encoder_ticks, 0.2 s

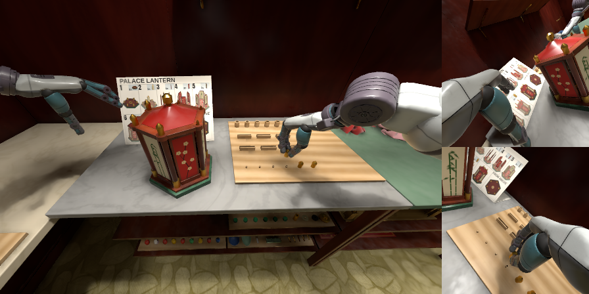R joints 127 72 -85 128 71 -64 40, 660 -254 96, 0 1 -100, 94 34 1, 6, tips 21 45 153, 34 71 155, 9 71 154. L joints 113 82 -63 106 115 -50 -28, 724 395 207, 25 -24 -94, -66 66 -35, 119, tips 22 14 152, 30 -130 154, 6 -130 154. Torso joints 272. Base. Head -1 39. Camera 265 -3 432, 78 -2 -63, -2 -100 0
3495,2873,1077,3502,2851,1321,2504,6,21,45,153,34,71,155,9,71,154,3334,2982,1326,3255,3357,1482,1733,119,22,14,152,30,-130,154,6,-130,154,272,0,0,2048,2032,2489

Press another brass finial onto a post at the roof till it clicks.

3547,2819,1086,3489,2885,1270,2533,0,23,59,148,32,63,151,8,66,152,3334,2982,1326,3254,3358,1482,1733,119,22,14,152,30,-130,154,6,-130,154,272,0,0,2048,2032,2489
